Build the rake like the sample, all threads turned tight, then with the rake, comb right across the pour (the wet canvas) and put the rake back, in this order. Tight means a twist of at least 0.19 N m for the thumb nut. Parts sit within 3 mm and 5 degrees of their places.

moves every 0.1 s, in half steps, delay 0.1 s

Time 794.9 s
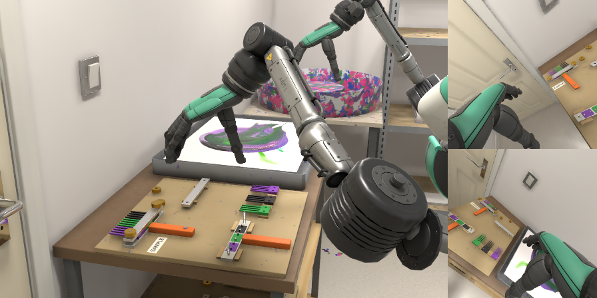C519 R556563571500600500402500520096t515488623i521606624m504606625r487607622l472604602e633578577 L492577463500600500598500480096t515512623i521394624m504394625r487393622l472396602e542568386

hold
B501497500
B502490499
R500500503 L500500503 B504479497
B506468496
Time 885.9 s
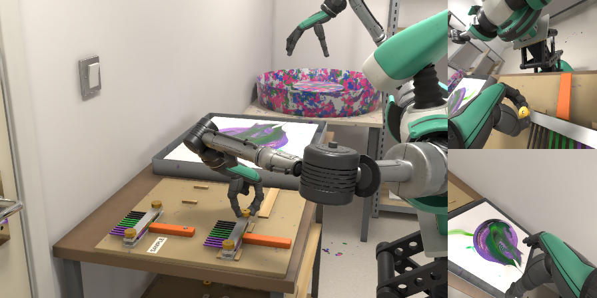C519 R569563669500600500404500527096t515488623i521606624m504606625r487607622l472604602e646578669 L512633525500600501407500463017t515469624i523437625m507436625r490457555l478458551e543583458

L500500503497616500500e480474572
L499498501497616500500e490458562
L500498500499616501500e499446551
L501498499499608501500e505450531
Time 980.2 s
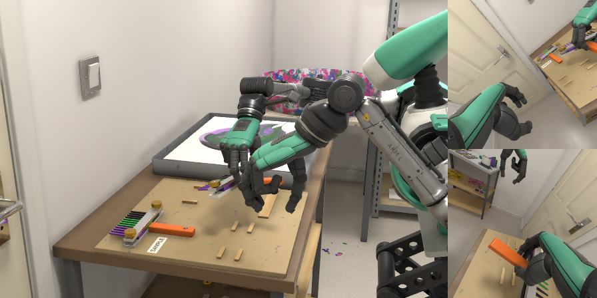C519 R513612518509599490453495412018t515531624i523564625m506564625r490543556l478542551e566585611 L520591443500600500596500472036t515479624i524427625m506427625r490460566l478461559e598603419

R514516451508476506500e501480446
R511528459503488503500e501490463
R508538465e500500477
R505548479
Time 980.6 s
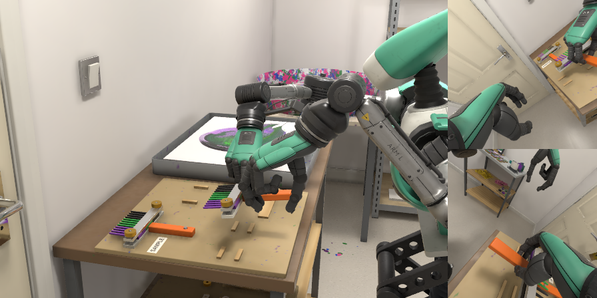C519 R516616507507600498474500403018t515531624i523564625m506564625r490543556l478542551e565581598 L520591443500600500596500472036t515479624i524427625m506427625r490460566l478461559e599603419

R503554492
R501556499
R501552501
R501530501
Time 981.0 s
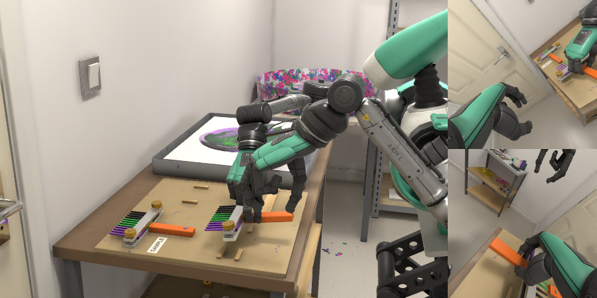C519 R516627504506600498474500403018t515531624i523564625m506564625r490543556l478542551e565585598 L520591443500600500596500472036t515479624i524427625m506427625r490460566l478461559e599603419

R500510500
hold
R500496500501500501500
R501498501
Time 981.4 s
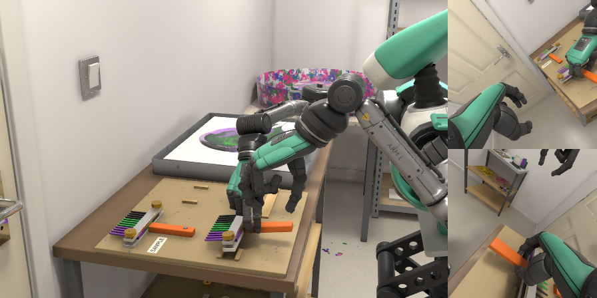C519 R516632504506600498474500403018t515531624i523564625m506564625r490543556l478542551e564588598 L520591443500600500596500472036t515479624i524427625m506427625r490460566l478461559e599603419

R500504497
R500512494500500503500
R500516494
R500516497
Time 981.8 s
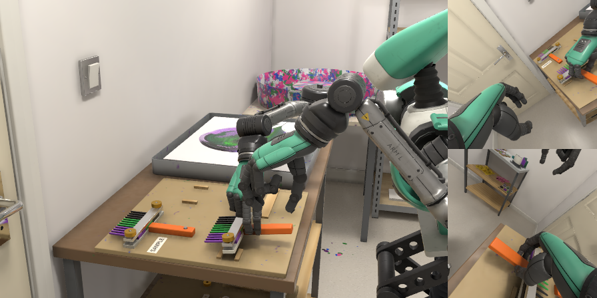C519 R516633504506600498474500403018t515531624i523564625m506564625r490543556l478542551e564588597 L520591443500600500596500472036t515479624i524427625m506427625r490460566l478461559e599603419

R497512500
R496508501
R494504503501500504500
R494502503
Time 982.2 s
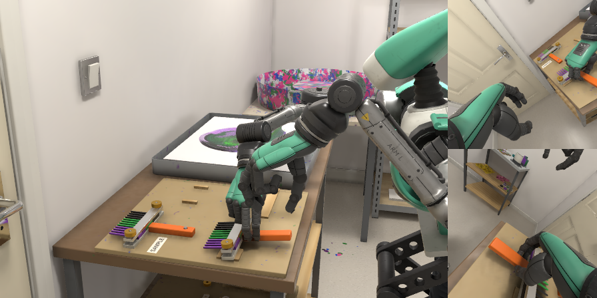C519 R515636503505600499474500403018t515531624i523564625m506564625r490543556l478542551e564590597 L520591443500600500596500472036t515479624i524427625m506427625r490460566l478461559e599603419

R499502501503502509500e500484503
R503504500504502516500
R506506500505500517500
R506506500504500516500e500498511
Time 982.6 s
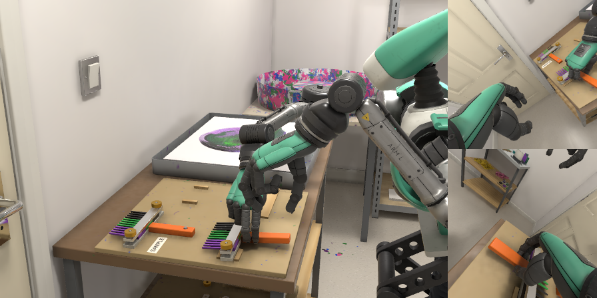C519 R515637504499600500474500404018t515531624i523564625m506564625r490543556l478542551e565588598 L520591443500600500596500472036t515479624i524427625m506427625r490460566l478461559e599603419

R504504499
hold
L500498500
hold
